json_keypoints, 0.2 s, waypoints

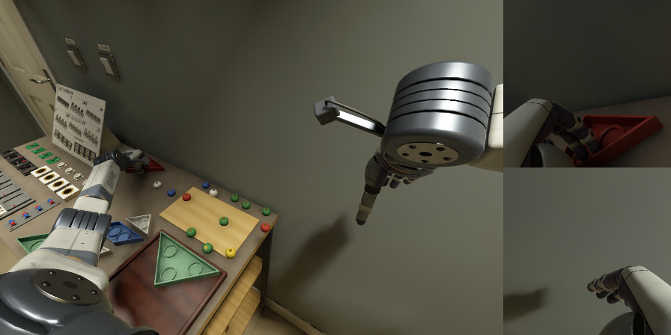R 469 5 333, 0 0 -100, 100 -9 0, 96, tips 15 -12 123, 21 106 124, 4 106 125, -13 107 122, -28 104 102. L 518 823 24, 24 19 -95, -76 -57 -31, 14, tips 15 -32 124, 24 -61 125, 6 -61 125, -10 -40 66, -22 -39 60. Base. Camera 124 44 616, 67 40 -62, 51 -86 0
{"right": {"points": [469.1, 4.9, 453.3, 411.1, 10.0, 333.5, 526.6, -0.1, 333.2], "thumb": [14.9, -12.0, 123.1], "index": [21.1, 105.6, 124.2], "middle": [3.9, 106.3, 125.3], "ring": [-12.5, 106.7, 121.6], "little": [-28.1, 104.4, 102.2]}, "left": {"points": [489.1, 800.9, 138.1, 505.3, 813.6, 18.6, 531.6, 833.2, 29.3], "thumb": [15.2, -32.0, 124.4], "index": [23.9, -61.5, 125.4], "middle": [5.8, -61.5, 125.2], "ring": [-9.8, -40.2, 66.0], "little": [-21.6, -39.0, 59.6]}, "base": [0.0, 0.0, 0.000]}

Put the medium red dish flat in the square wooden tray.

{"right": {"points": [469.0, 4.8, 453.4, 411.0, 10.0, 333.5, 526.6, -0.1, 333.2]}, "left": {"points": [489.7, 800.6, 136.6, 505.9, 813.5, 17.2, 532.2, 833.1, 27.9], "thumb": [15.2, -31.7, 124.5], "index": [24.3, -61.2, 124.9], "middle": [5.7, -60.9, 125.0], "ring": [-9.9, -39.9, 65.3], "little": [-21.0, -38.2, 58.8]}, "base": [-0.1, 0.0, 0.000]}
